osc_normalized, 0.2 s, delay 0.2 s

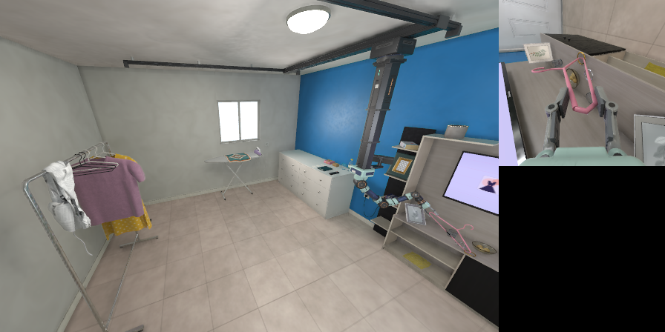R 553 -403 824, 28 -72 -64, -26 58 -77, 44. Base. Camera -1551 -1435 1938, 17 92 -36, 98 -19 -2

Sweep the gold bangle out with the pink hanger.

[-0.001, 0.003, 0.002, 0.000, 0.000, 0.000, 0.27, 0.000, 0.000, 0.000]
